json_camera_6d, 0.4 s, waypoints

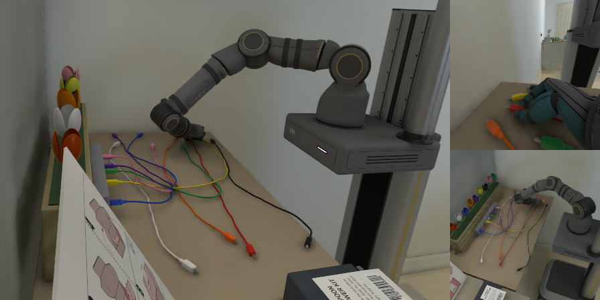R -110 -38 1298, -25 34 91, 97 1 26, 1, tips 13 28 104, 14 47 105, 6 36 60. Base. Camera 413, 10 -94 -33
{"arm": {"position": [-0.110, -0.038, 1.298], "rotation": [-0.083, -0.940, 0.330, 0.965, 0.007, 0.261], "gripper": 0.001, "thumb": [0.013, 0.028, 0.104], "index": [0.014, 0.047, 0.105], "middle": [0.006, 0.036, 0.060]}, "base": [0.000, 0.000, 0.000]}

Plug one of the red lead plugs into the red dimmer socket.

{"arm": {"position": [-0.107, -0.069, 1.266], "rotation": [-0.153, -0.939, 0.308, 0.931, -0.033, 0.363], "gripper": 0.000, "thumb": [0.014, 0.039, 0.102], "index": [0.015, 0.036, 0.102], "middle": [0.006, 0.036, 0.056]}, "base": [0.000, 0.000, 0.000]}
